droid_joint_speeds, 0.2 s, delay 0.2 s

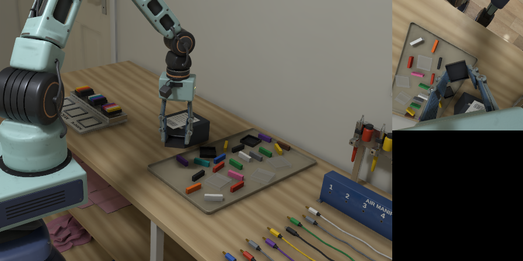R joints -40 34 -31 113 28 39 -57, 465 108 893, 1 0 -100, -74 67 0, 54. Torso joints 368. Base. Camera -236 -905 1533, 54 71 -45, 81 -58 6

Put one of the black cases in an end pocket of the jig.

[0.00, -0.01, 0.00, 0.01, 0.00, 0.00, 0.00, 0.65, 0.000, -0.010, 0.115, 0.00]
